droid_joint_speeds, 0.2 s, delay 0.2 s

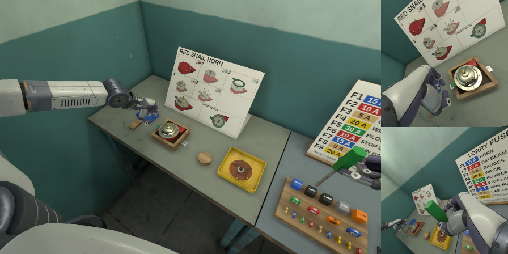R joints 57 87 -81 121 10 11 142, 474 -221 262, 8 95 -31, 100 -8 0, 11, tips 16 28 124, 16 64 125, 7 45 63, -10 43 56, -22 42 51. L joints 88 75 -113 100 70 -33 33, 539 402 95, -5 -8 -100, -100 8 5, 5, tips 18 -33 106, 18 -62 108, 7 -43 74, -10 -40 66, -22 -39 59. Torso joints 775. Base. Head 24 48. Camera 122 32 645, 61 27 -74, 41 -91 0

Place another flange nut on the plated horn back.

[0.01, -0.01, 0.00, -0.01, -0.02, 0.00, 0.02, 1.00, 0.000, 0.000, 0.000, 0.000, 0.000, 0.000, 0.000, 0.000, 0.000, 0.000, 0.000, 0.000, 0.000, 0.000, 0.000, -0.43, -0.35, 0.00, 0.00, -0.93, -0.99, 1.60, 0.95, 0.000, 0.000, 0.000, 0.000, 0.000, 0.000, 0.000, 0.000, 0.000, 0.000, 0.000, 0.000, 0.000, 0.000, 0.000, 0.000, 0.000, 0.000, 0.00, 0.00, 0.00]
